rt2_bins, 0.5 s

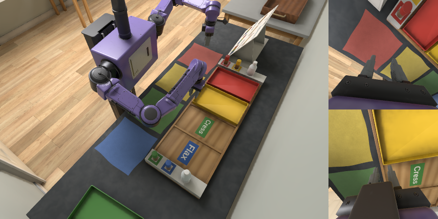R 429 59 903, 1 1 -100, 100 -7 1, 26. L 340 431 991, 0 -1 -100, 39 -92 1, 44. Base. Camera 654 -631 1800, -30 48 -83, 87 50 -3

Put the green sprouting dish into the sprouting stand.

0 119 47 146 128 128 130 183 128 128 128 128 128 128 136 128 128 128
